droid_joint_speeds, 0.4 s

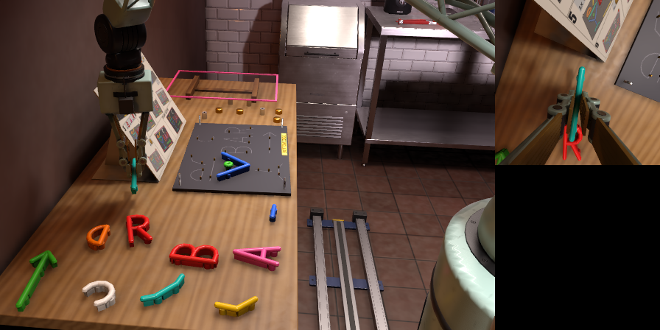R joints -7 63 84 0 33 33, 924 104 101, 1 0 -100, -44 -90 -1, 10. Torso joints 319. Base. Camera -88 520 694, 70 -53 -48, -60 -80 2

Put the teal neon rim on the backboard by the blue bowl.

[0.30, -0.05, 0.16, 0.00, -0.12, -0.06, 1.00, 0.000, 0.000, 0.000, 0.000]
